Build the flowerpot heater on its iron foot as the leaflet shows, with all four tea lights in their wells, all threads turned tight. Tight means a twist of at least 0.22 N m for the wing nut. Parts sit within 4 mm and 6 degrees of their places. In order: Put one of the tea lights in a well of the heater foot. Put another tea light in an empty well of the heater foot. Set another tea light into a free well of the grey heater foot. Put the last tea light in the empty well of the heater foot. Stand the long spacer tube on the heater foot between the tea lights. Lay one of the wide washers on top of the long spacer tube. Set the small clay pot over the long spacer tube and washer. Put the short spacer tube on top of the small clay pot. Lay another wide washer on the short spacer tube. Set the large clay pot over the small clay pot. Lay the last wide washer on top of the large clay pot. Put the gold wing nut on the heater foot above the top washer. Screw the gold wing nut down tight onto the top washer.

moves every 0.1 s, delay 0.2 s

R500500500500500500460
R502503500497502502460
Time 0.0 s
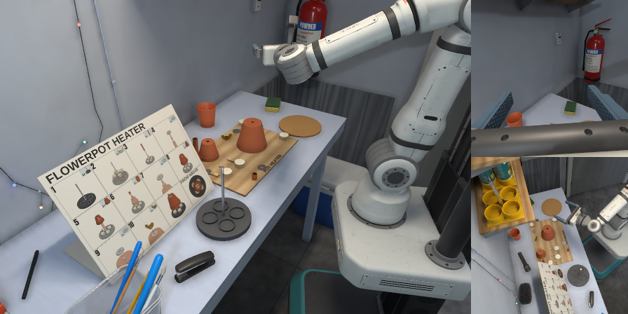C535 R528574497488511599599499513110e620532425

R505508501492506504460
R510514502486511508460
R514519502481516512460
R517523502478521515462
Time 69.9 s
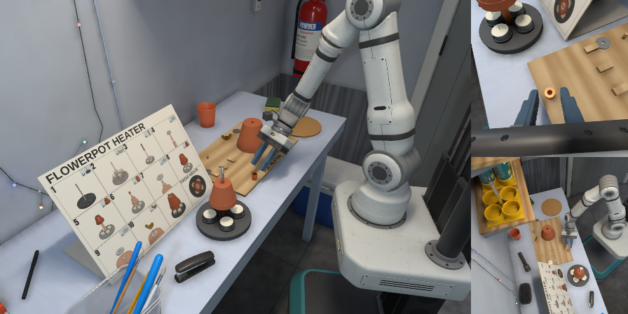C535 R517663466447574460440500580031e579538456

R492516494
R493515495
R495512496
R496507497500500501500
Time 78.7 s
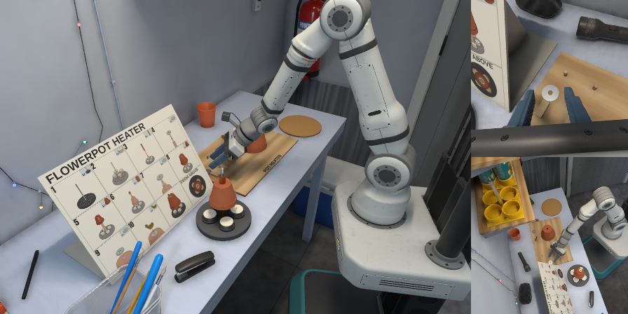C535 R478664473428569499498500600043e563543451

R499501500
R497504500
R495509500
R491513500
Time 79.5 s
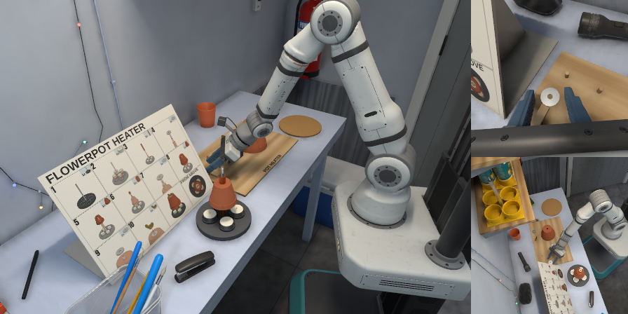C535 R475668473428569499499500600043e557546453

R497504500500500501478
hold
R500501500
R500501500500500499500
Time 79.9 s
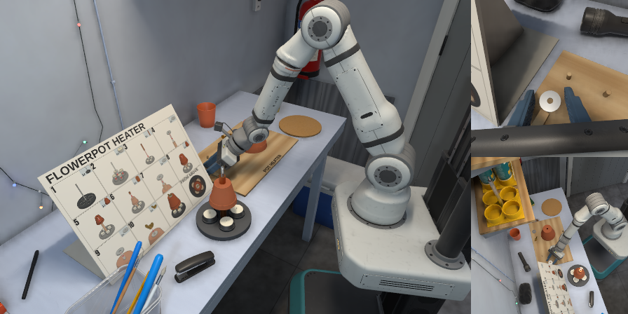C535 R473672473427569499499500600043e553549455

hold
hold
hold
R501501500500500500490
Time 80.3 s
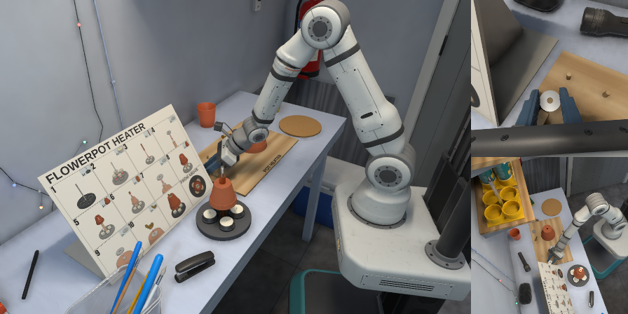C535 R472672473428569499499500600028e553549455

hold
hold
R502492499
R505483497
R515472491500497500500
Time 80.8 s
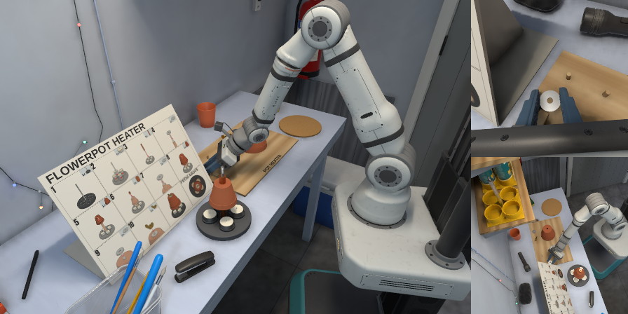C535 R473672473428569499499500600028e553549455

R526468485500494500500
R533463480500488500500
R534461475500484500500
R529459470500481500500
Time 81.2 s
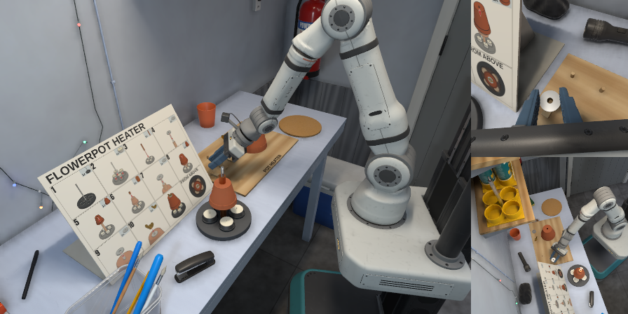C535 R480661469428569495494500600028e563542450

R521457464500480500500
R510457460500480500500
R501458458499480500500
R494459456499480499500
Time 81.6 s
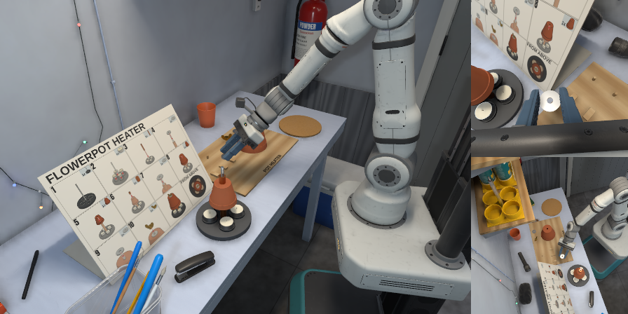C535 R491644457431569478468499595028e583534441

R492461455499480500500
R494467450500480500500
R497474448500482500500
R499482451499487500500
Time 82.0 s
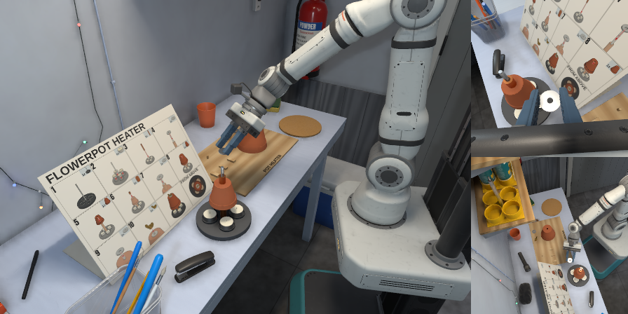C535 R489628439440569460444500583028e593532433

R500489459499492501500
R500498473499496501500
R501505486
R500506495
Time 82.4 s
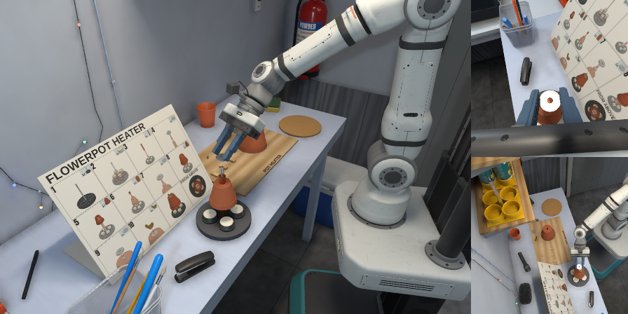C535 R489621420447569450431499572028e597531430

hold
hold
hold
R502500508
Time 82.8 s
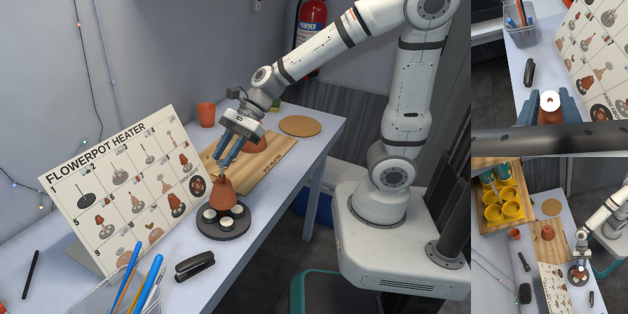C535 R490623418448569450430500572028e596531430

R504500518
R506500532
R507500543
R509500551
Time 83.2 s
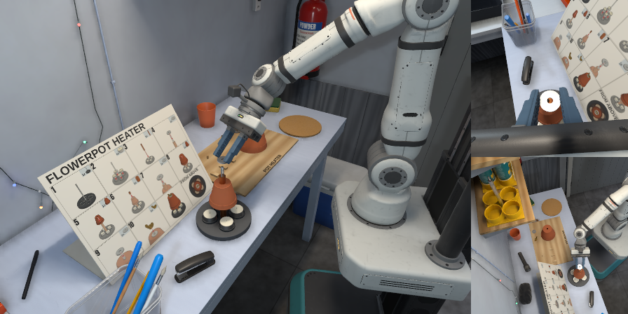C535 R491623423448568449430500572028e596531430

R510500554
R509500553
R508500549
R506500538
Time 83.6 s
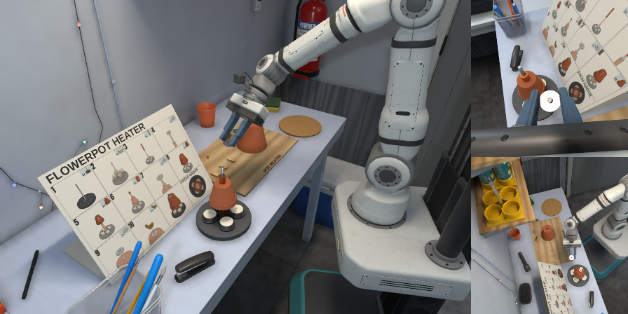C535 R494623443447568449430500572028e593532434

R505500525
R502500512
hold
hold
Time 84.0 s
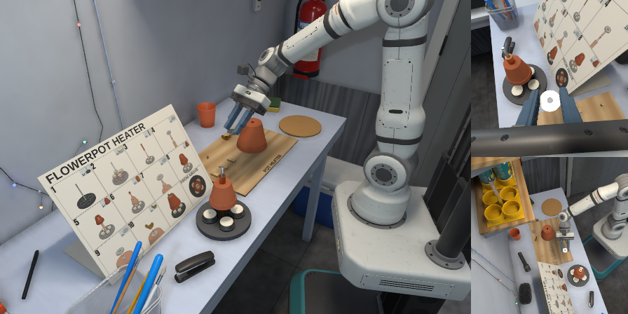C535 R496623457448569450430500572028e589532439

hold
R499499493
R498499485
R496497473
R494496465500500499500
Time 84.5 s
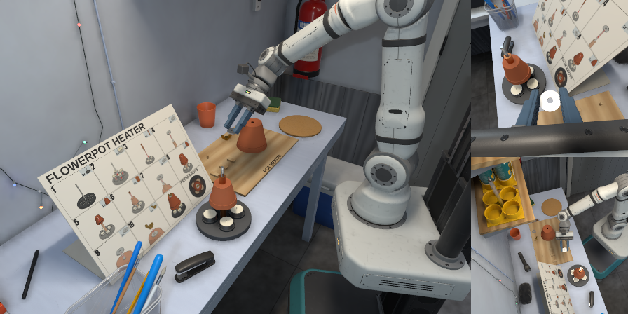C535 R496623457448569450430500572028e589532439

R492494456
R491493452
R492492451501500500500
R492494452
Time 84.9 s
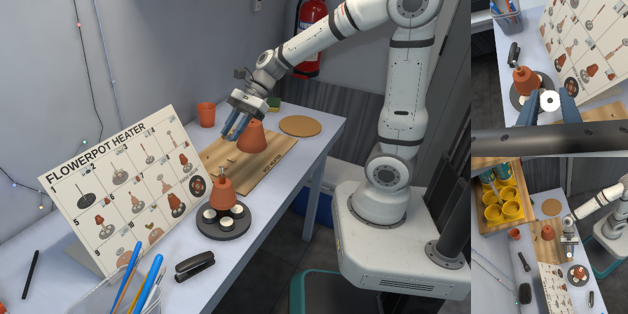C535 R494621444448569450431500572028e593532434

R493498457
R494504465
R496509479
R498510489
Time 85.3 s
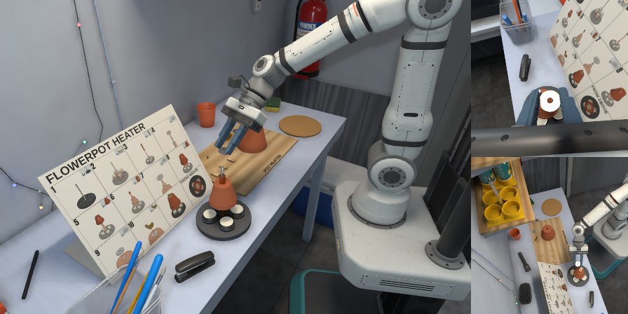C535 R491619424448570451431499572028e598531430

R500507496
R500503499500500499500
hold
hold
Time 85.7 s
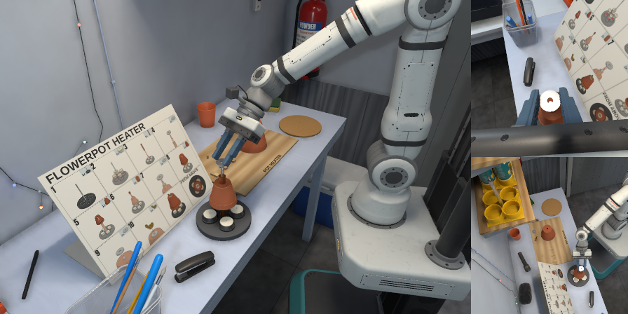C535 R490623418448570450431500572028e596531430

R502500508
R504500518
R506500532
R507500543
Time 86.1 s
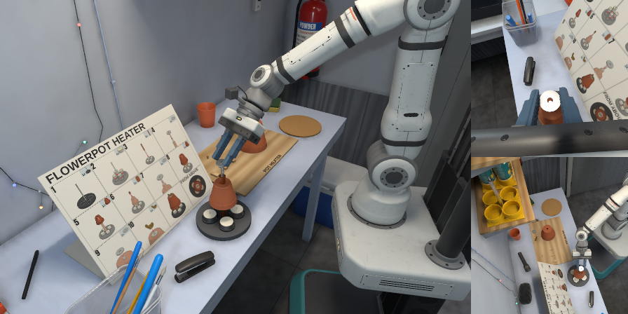C535 R490623419449570450430500572028e596531430

R509500551
R509499554
R509500553
R508500548
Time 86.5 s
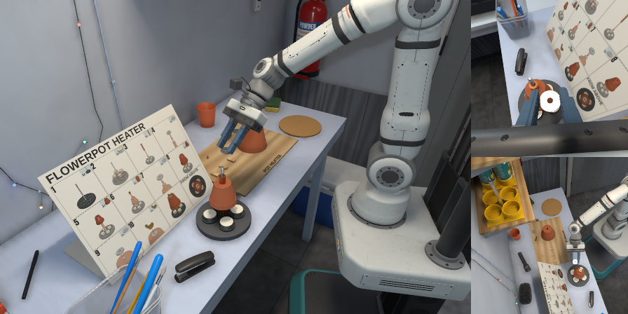C535 R492623435449570450430500572028e594531432

R507500537
R505500526
R502500513
hold
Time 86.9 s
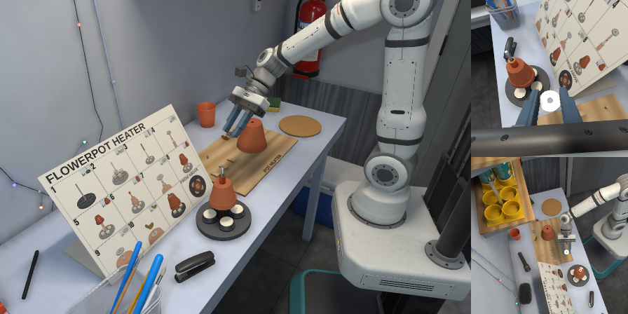C535 R495623454449570450430500572028e590532438

hold
hold
R499499493
R498499485
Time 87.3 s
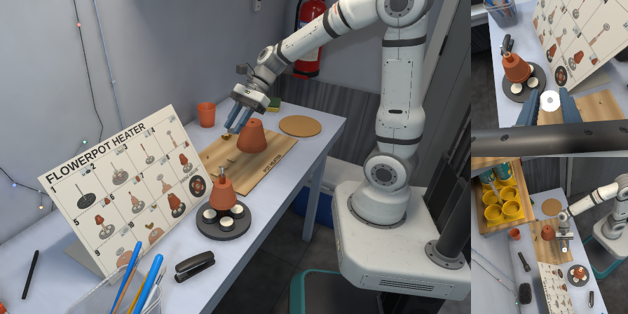C535 R496623458449570451431500572028e589532439

R496497473
R494496465
R492494457
R492493452
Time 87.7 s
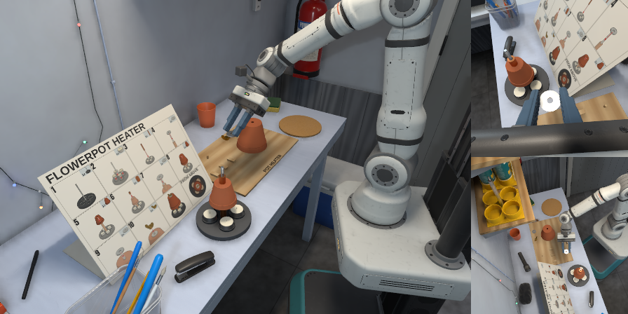C535 R495623452449570451431500572028e591532437

R491492451501500500500
R492493452
R493498458
R494504466
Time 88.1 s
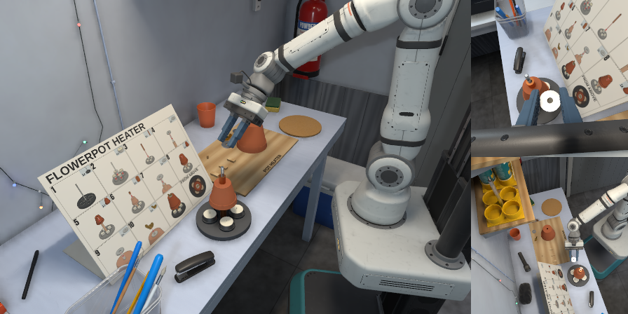C535 R492620433449571451431500572028e596531431

R496509478
R498510489
R500507497
R500503500
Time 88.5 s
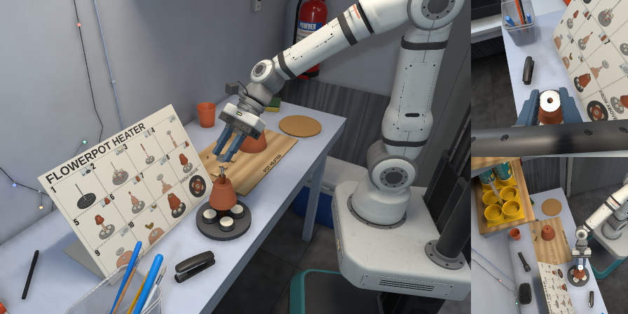C535 R490621419449571452431499572028e597531429

hold
hold
R500500500500499499500
R500502500
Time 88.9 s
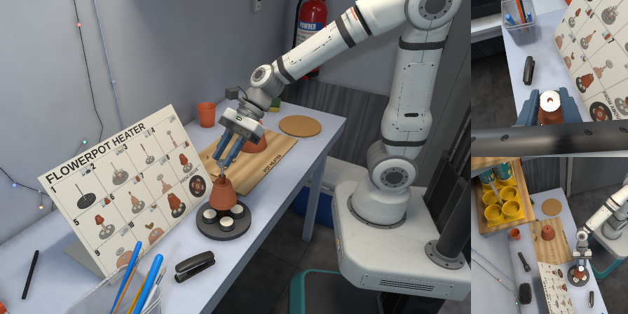C535 R490623418449571451431500572028e596531430

R499504500
R500505500
R500504500
R500504500
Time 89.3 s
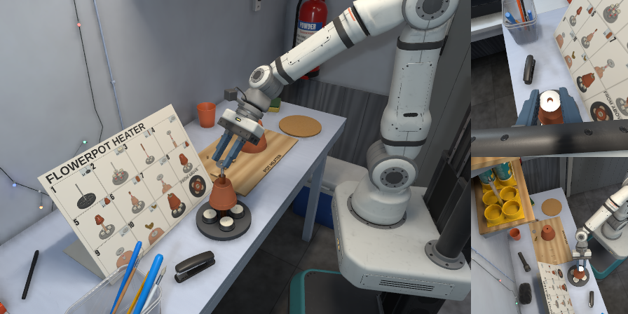C535 R490624418450571451430500571028e595531430

R500503500
R500503500
R500503500
R500503500
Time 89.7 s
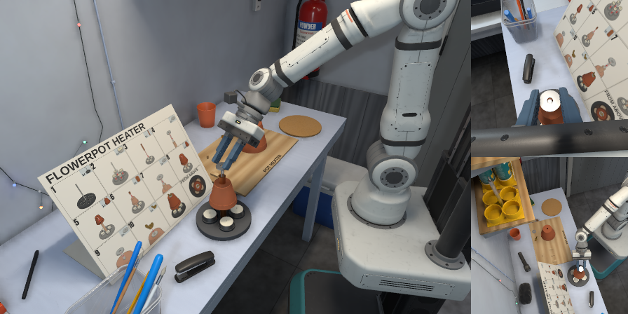C535 R490626418450571451430500571028e594531430

R500503500
R500503500
R500503500
hold
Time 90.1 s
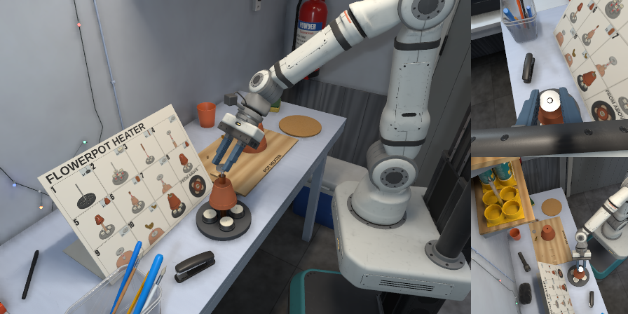C535 R490627418450571451430500571028e593531430

hold
hold
R500505500501500500500
R500510500501500499500
R500513500
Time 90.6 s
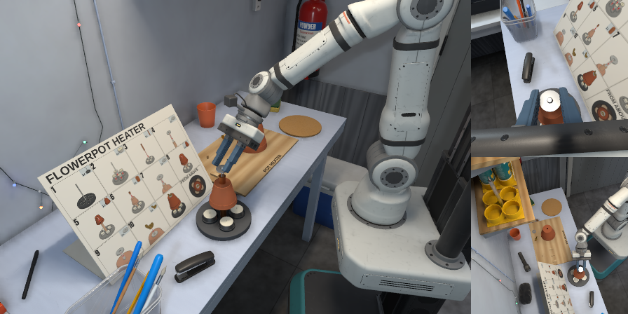C535 R490628418450571451430500571028e593531430

R500512500
R500508500
R500504500500500500512
R500501500
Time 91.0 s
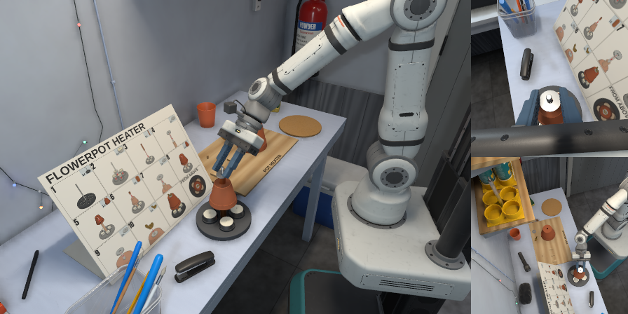C535 R490633418451572452430500571028e590532431

R500501500
hold
hold
hold
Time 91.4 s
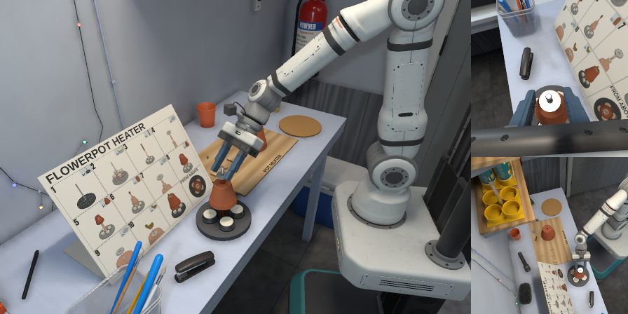C535 R490633418451572452430500571040e589532431

R504494504
R509489509500501500500
R518485519500502500500
R525485529500503500540
R526490541500508500540
R522495548500513500540
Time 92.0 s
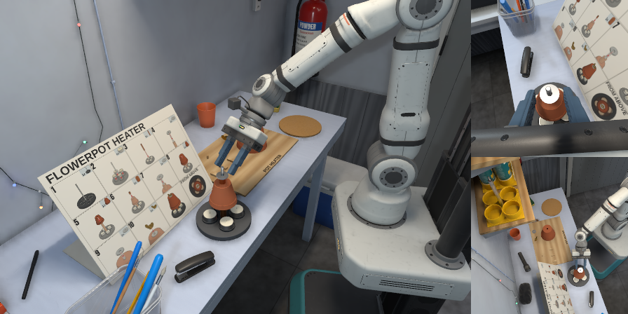C535 R493630422450572452431500572040e594531431

R516500553500516500540
R512502556500518500540
R510503557500519500539
R510502557500519501500
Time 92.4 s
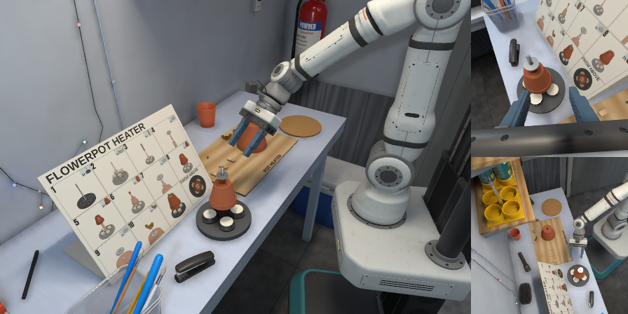C535 R502627440443572460443500582061e603531428

R510502557500519501500
R510503558500519500500
R510504558500520500500
R510505558501520500500
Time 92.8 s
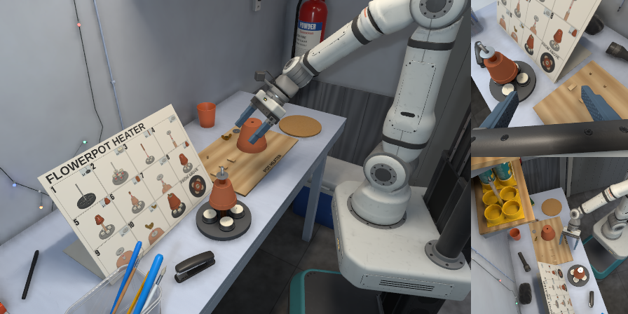C535 R506628463434571476466500594097e602531429

R511508557501519501500
R512512556500519501500
R512518555500520501500
R512522552501519500500
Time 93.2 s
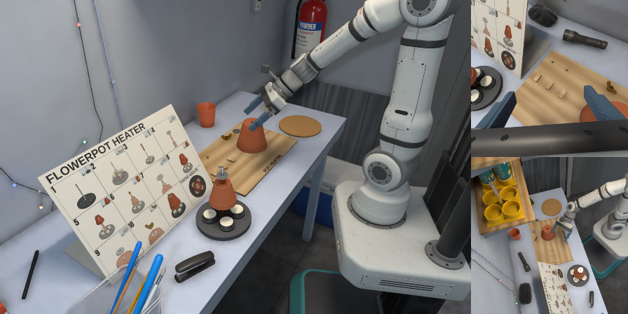C535 R510629487429570494492500600100e599531434

R512526547501516500500
R511526541500512500500
R509522530500507500500
R506516520
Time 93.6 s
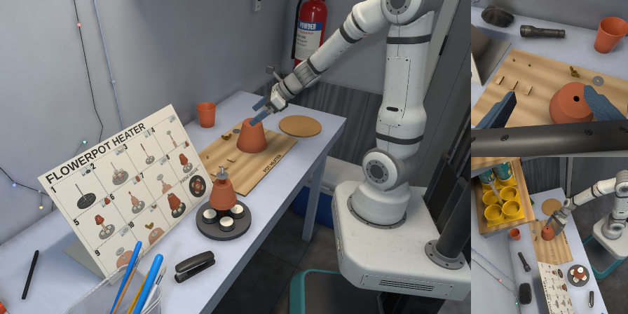C535 R514638508429569512517500599100e593533444

R503508509
hold
R499500500
hold
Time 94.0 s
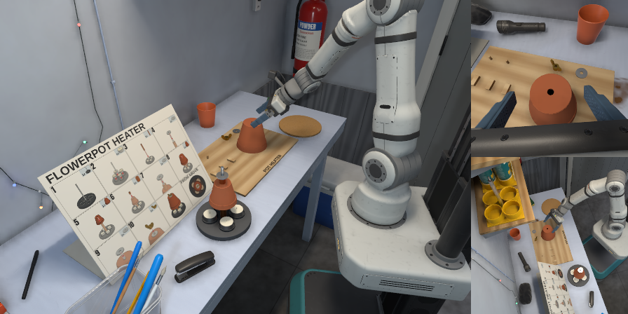C535 R517645517430569516522500597100e589535453

hold
R498504501
R495509501
R492514502500501500500
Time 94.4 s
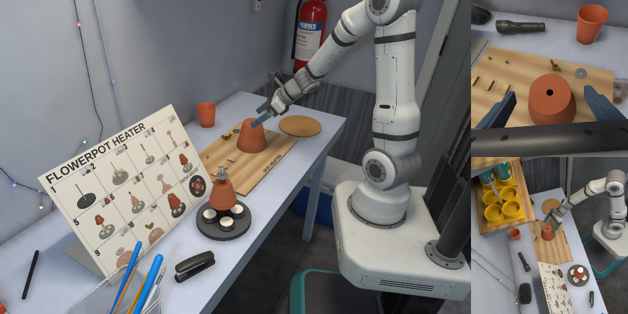C535 R516645517430569516522500597100e589535453

R490516503
R491515503
R492512502
R495507501
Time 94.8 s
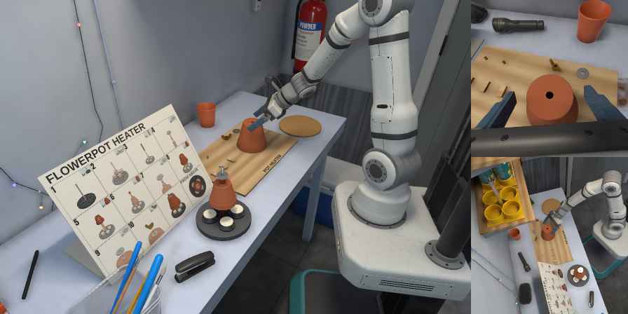C535 R514650518430569517523500597100e586537458

R497503500501500501471
R499502500
R500501500500500500500
hold
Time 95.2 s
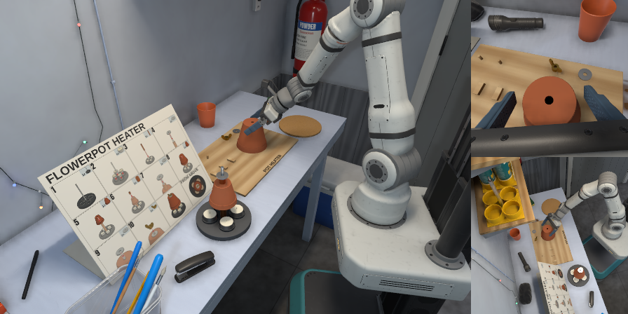C535 R511653518430569517523500597100e583539461

hold
hold
hold
hold
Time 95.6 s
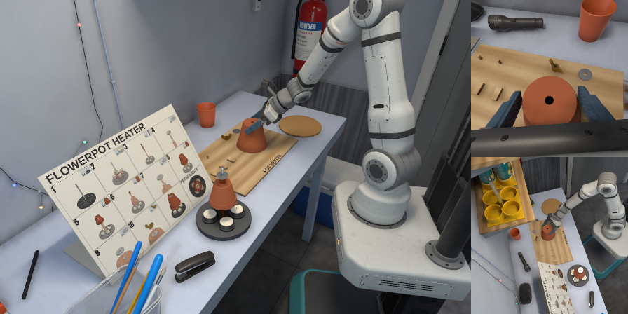C535 R511654518430569517523500597081e583539461

R500491498
R499482495
R496473484500498500500
R493468472500496500500
R490465461500491500500
